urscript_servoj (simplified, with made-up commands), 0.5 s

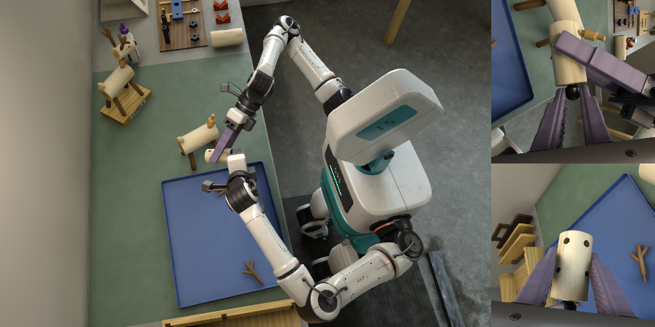R joints 124 67 -93 126 -86 59 112, 476 -151 237, 62 46 -63, -42 -48 -77, 43. L joints 109 21 -82 87 -47 61 62, 419 -127 262, -11 -76 -64, -1 -64 77, 19. Torso joints 371. Base. Camera 510 427 1324, -9 -44 -89, -97 23 -1
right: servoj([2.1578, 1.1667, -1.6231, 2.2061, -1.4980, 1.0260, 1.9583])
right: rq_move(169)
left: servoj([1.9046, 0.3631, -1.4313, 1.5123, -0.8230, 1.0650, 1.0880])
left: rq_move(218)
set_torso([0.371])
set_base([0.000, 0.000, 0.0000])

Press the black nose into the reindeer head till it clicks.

right: servoj([2.1596, 1.1652, -1.6217, 2.2052, -1.4978, 1.0286, 1.9618])
right: rq_move(189)
left: servoj([1.9008, 0.3593, -1.4280, 1.5039, -0.8192, 1.0735, 1.0764])
left: rq_move(188)
set_base([0.000, 0.000, 0.0001])
